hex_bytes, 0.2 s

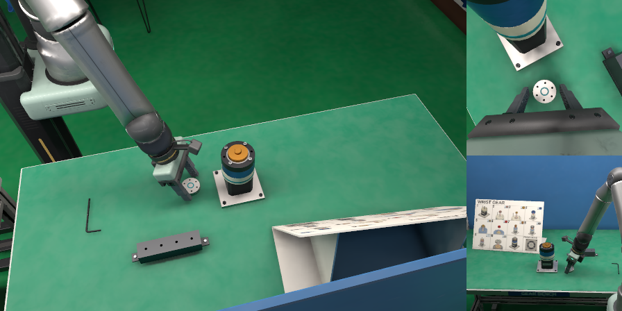R -121 811 534, 34 94 -6, -17 0 -98, 63. Camera 827, -1 79 61, 100 2 0

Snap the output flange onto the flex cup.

800800800800800800CB3
